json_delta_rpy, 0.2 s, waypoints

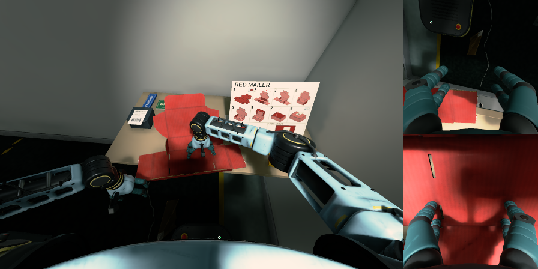R 483 6 14, 1 0 -100, -14 99 0, 112, tips 19 -66 131, 19 66 131, -19 66 131, -19 -66 131. L 278 280 38, 2 -4 -100, -14 99 -4, 80, tips 19 48 131, 19 -48 131, -19 -49 131, -19 48 131. Base. Head 0 52. Camera 125 1 618, 62 0 -79, 0 -100 0

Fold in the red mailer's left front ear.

{"right": {"position": {"x": -0.2, "y": -0.7, "z": -7.4}, "rotation": {"roll": -0.1, "pitch": 0.3, "yaw": 0.0}, "grip": 0.91, "thumb": {"thumb_x": 0.0, "thumb_y": 4.0, "thumb_z": 2.0}, "index": {"index_x": 0.0, "index_y": -4.3, "index_z": 2.2}, "middle": {"middle_x": 0.0, "middle_y": -1.9, "middle_z": 0.9}, "ring": {"ring_x": 0.0, "ring_y": 5.9, "ring_z": 2.6}}, "left": {"position": {"x": 9.0, "y": -26.6, "z": -2.6}, "rotation": {"roll": 0.1, "pitch": 0.7, "yaw": 0.1}, "grip": 0.72, "thumb": {"thumb_x": 0.0, "thumb_y": 0.1, "thumb_z": 0.0}, "index": {"index_x": 0.0, "index_y": 0.0, "index_z": -0.5}, "middle": {"middle_x": 0.0, "middle_y": -0.2, "middle_z": 0.0}, "ring": {"ring_x": 0.0, "ring_y": 0.3, "ring_z": 0.0}}, "base": {"forward": -0.1, "left": 0.0, "turn_left": 0.0}}
